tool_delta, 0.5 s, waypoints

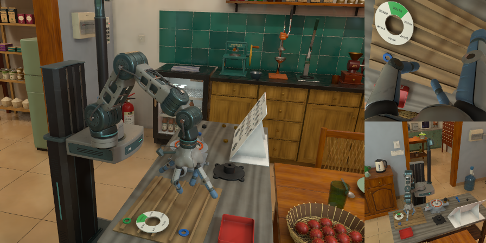R 33 602 992, 0 100 1, 65 0 76, 46, tips 0 -32 157, 124 0 138, 0 33 157, -124 0 138. Base. Camera 705, 1 34 94, 100 -3 0

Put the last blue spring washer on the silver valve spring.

R413388542500499486499t500500501i500500500m500499500r500500500 B500500500
